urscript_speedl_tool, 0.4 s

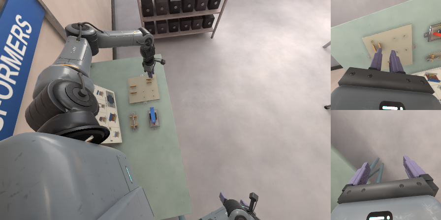R 341 781 -192, 9 97 21, 94 -1 -33, 94. L -100 760 570, 0 100 -1, -28 -1 -96, 24. Base. Head 62 69. Camera 923, 0 93 36, 100 0 0

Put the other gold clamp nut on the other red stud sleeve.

speedl(in_tool([0.000, 0.000, 0.000, 0.00, 0.00, 0.00]), a=5) # right
rq_move(0) # right
speedl(in_tool([-0.044, -0.149, 0.038, 0.01, -0.01, -0.61]), a=5) # left
rq_move(189) # left
set_base([0.000, 0.000, 0.000])
set_head([0.00, 0.00])
